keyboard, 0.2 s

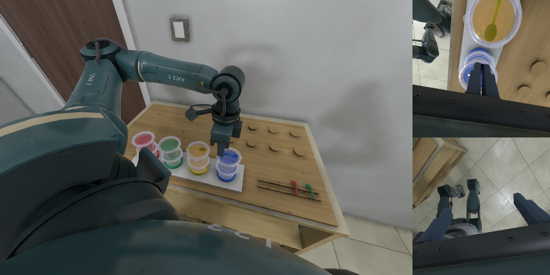R 366 130 -93, 0 100 0, 71 0 -71, 110. L 45 337 299, -1 100 -1, 26 1 97, 4. Base. Head 45 43. Camera 467, 0 68 73, 100 0 0

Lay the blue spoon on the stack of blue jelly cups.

L> z12
